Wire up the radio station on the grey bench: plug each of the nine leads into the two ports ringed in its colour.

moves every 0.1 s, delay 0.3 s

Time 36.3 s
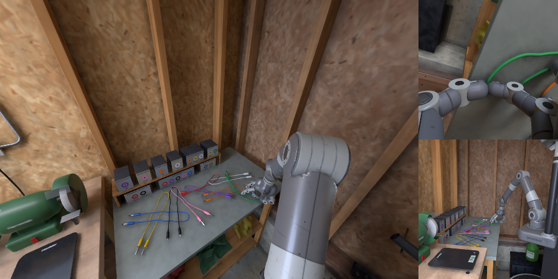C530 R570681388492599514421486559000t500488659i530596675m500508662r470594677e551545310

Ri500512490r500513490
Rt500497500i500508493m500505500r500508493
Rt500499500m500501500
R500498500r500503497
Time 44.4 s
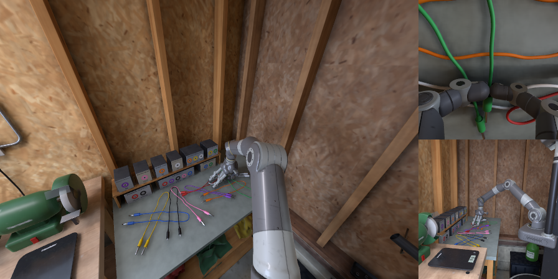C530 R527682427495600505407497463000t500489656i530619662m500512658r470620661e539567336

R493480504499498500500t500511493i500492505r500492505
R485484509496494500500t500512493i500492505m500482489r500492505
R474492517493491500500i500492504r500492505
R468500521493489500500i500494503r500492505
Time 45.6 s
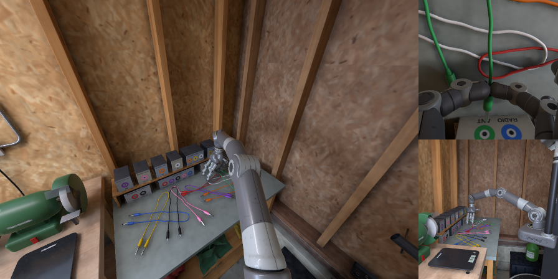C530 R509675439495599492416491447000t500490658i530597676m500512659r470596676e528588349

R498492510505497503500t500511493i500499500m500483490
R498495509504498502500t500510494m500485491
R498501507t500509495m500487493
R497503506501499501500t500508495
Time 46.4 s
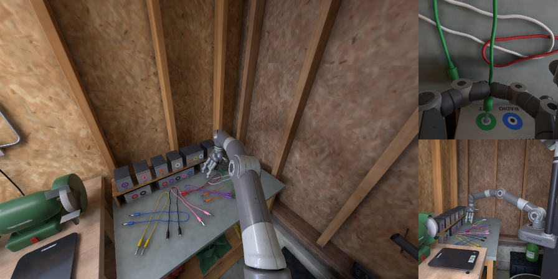C530 R508673444492600497418491444000t500490658i530594676m500512660r470594676e528589350

hold
hold
R498500503503499502500m500490494
R496499505505499504500
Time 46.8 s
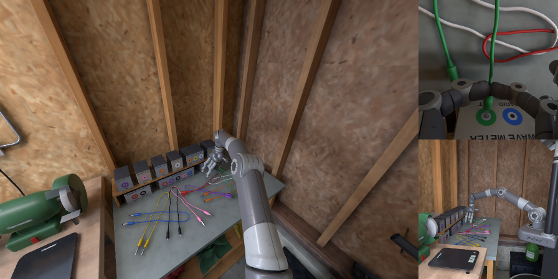C530 R507673446488599501419491442000t500490658i530594676m500512660r470594676e530587349

R494498507505499504500
R493498510504498503500
R493499509
R492497511502500501500
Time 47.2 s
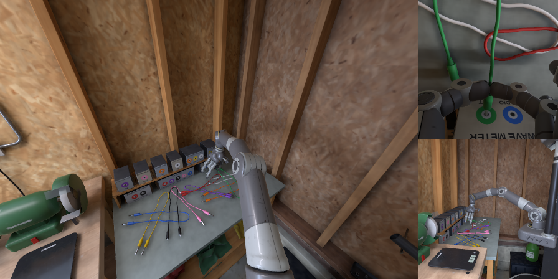C530 R506673446486599504420491441000t500490658i530594676m500512660r470594676e532585348

R491498512
R491498511
R493498508
R495497506
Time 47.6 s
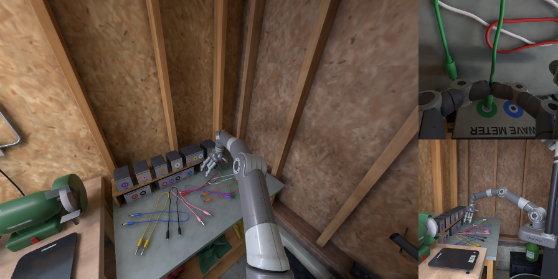C530 R504673449483598508421491440000t500490658i530594676m500513660r470594676e532586349

R496498504
R497499502
R498499500
R499499499
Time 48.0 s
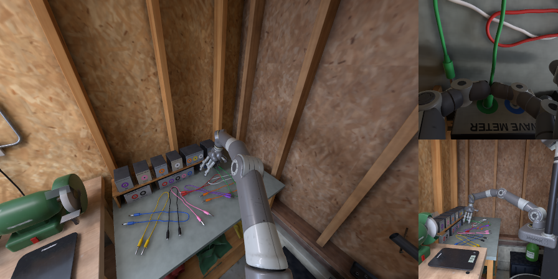C530 R503673451483598508420491440000t500490658i530594676m500513660r470594676e530589350

hold
hold
Rt500507495
Rt500503496i500508496m500493496r500508496
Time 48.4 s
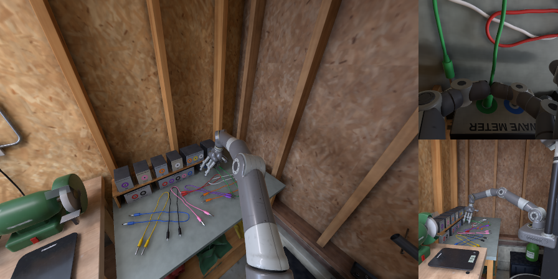C530 R504673450483598508421491440000t500490659i530594676m500513660r470594676e531587349

Rt500495498i500520489m500500498r500517491
Rt500490500i500520488m500505500r500525484
Rt500490500i500516490m500507501r500517489
Rt500490501i500515489r500514490
Rt500495500m500503501r500508494
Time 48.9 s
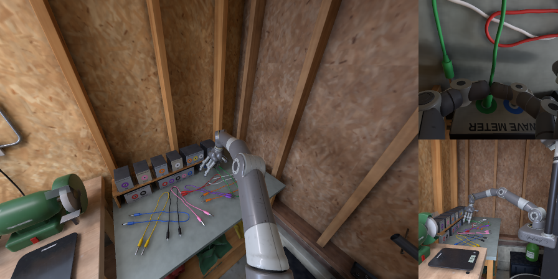C530 R503673450483598508421491440000t500490658i530598675m500513660r470598675e531587349

Rt500498500r500506495
R501499499t500501500
R505491492t500501500
R512484488
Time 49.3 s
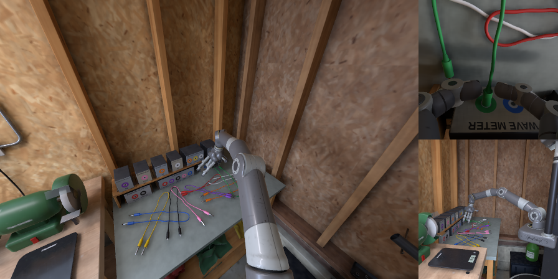C530 R503673450483598508421491440017t500479658i530622659m500519660r470622659e531587349

R523486497499500496500
R532495510497500493500
R530502515497500493500
R525501513498500494500
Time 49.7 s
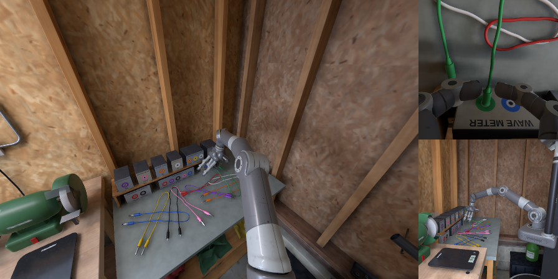C530 R506669447483598509421492440016t500479658i530624657m500519660r470625657e534581346

R514500507499500496500
hold
hold
hold
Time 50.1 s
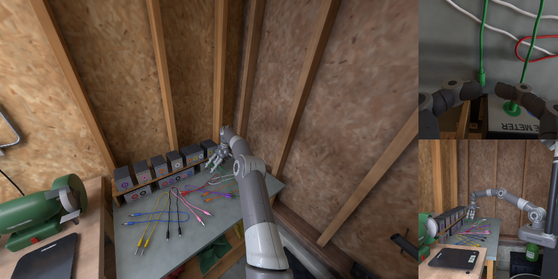C530 R519668452492600505420497440016t500479658i530624657m500519660r470625657e532591350

R501511501497499502500
R501523502495497505500
R501527503495497505500
R500522501497499503500
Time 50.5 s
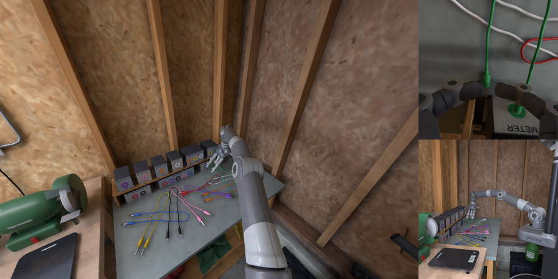C530 R520668453494600505420498440016t500479658i530624657m500519660r470625657e532592351

R499517500499500502500
R500513500
R501507500
R500502500
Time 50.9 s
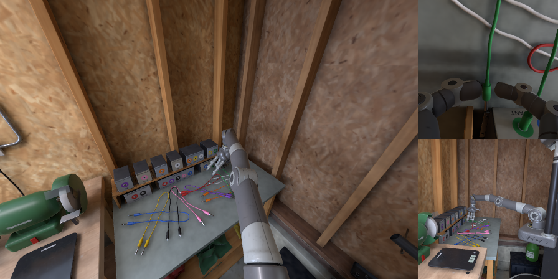C530 R520678453487599498423489438016t500479658i530624657m500519660r470625657e531610356

hold
Rt500502501m500497500
Rt500504501m500495500
Rm500495500
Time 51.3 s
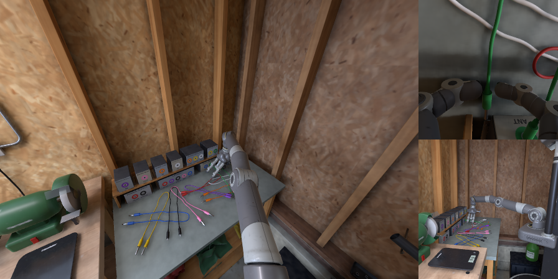C530 R520682453487599498423488438016t500480657i530624657m500519660r470625657e532611356

Rt500504500m500495500
Rt500504500m500495500
Rm500495500
Rt500503500m500495500
Rt500499500m500499500
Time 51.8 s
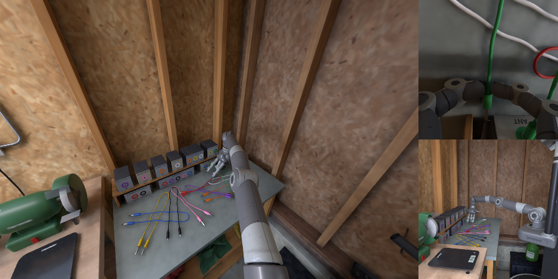C530 R520682453487599498423488438007t500483658i530624657m500514660r470625657e532611356

Rt500502499i500499501m500494497r500498502
Rt500503498i500497502r500495504
Ri500497503r500494505
Ri500497503r500494505
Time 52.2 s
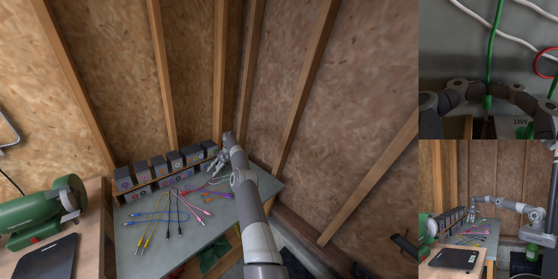C530 R520682453487599498423488438001t500486658i530624657m500510661r470625657e532611356

Ri500495504
Ri500497502r500497503
R500500500i500498501r500496503
R500494500i500502498
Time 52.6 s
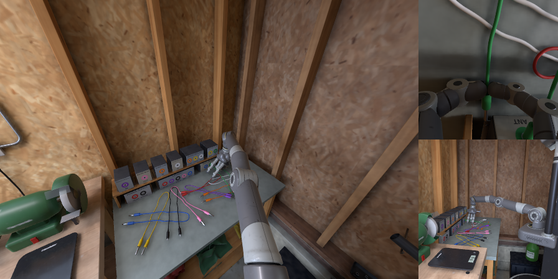C530 R520682453487599498423488438000t500486657i530622659m500509660r470619661e532611356

R500486500i500503497r500499501
R502478497i500504497r500497502e505489499
R503475491499501499500e511471495
R504468485498502497500i500504497r500499500
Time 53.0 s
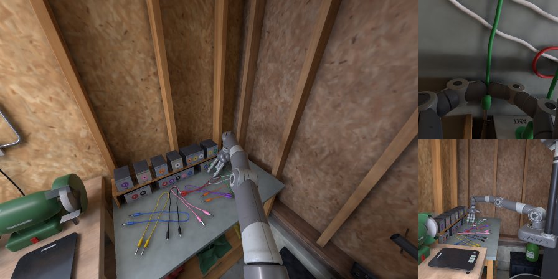C530 R520681453487599498423488438000t500486657i530613666m500509660r470615665e532611356

R503462481497504497500r500499500
R499459482497505497500i500502498r500499500
R497457486497504496500i500503498r500499501
R494460489497504496500r500501499
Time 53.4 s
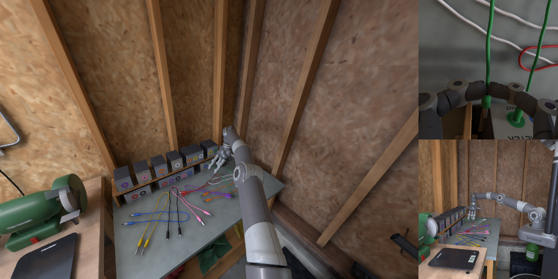C530 R521670450489599497421489439000t500486657i530615665m500509660r470612667e535600353

R492467492497503497500i500505496r500502499
R494482500498502498500r500502498
R492497507r500503498
R493505505
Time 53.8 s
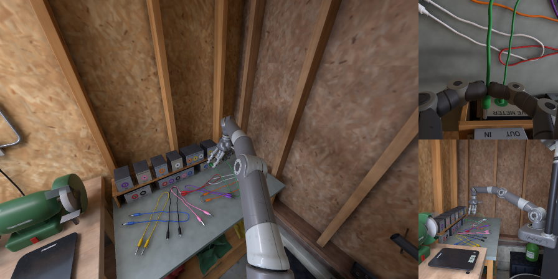C530 R520651443493600494417491445000t500486657i530615666m500509660r470612667e533588349

R497504501i500504497
Rt500504498i500503497m500495497r500499501
Ri500501499m500494496r500496503
Ri500497502m500493496r500492505
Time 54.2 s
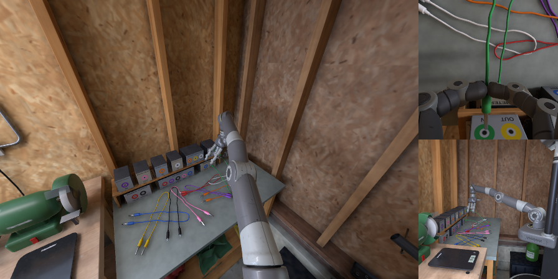C530 R518647444495600493416492447000t500486657i530616665m500508660r470614665e526599353

Rt500505498i500492506m500492496r500492505
R500500500r500492505
Rt500504498i500492505m500493496r500492505
Ri500492505m500494496r500492505
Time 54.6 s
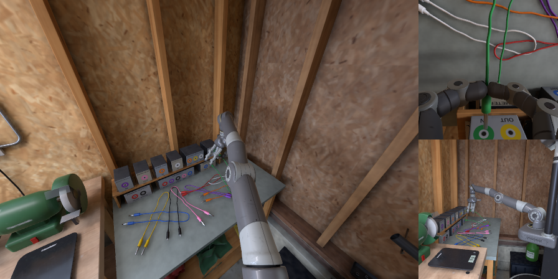C530 R517647444495600493416492447000t500486657i530617663m500508660r470612667e526600353

Ri500493504r500492504
Rt500503498i500492504m500494497r500494503
Ri500494503m500495497
Ri500495503
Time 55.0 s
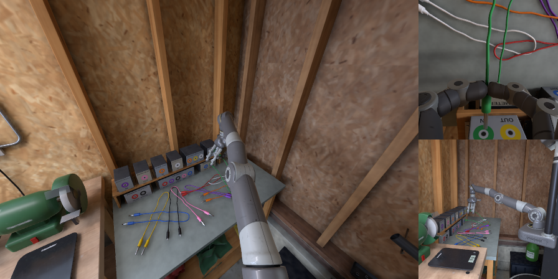C530 R517647444495600493416492447000t500486658i530608670m500508660r470602673e526600353

R502500499i500496502e503492498
R504500496r500501499
R504499494499500500500i500499500r500502499
R501498497499500499500m500494496r500501499
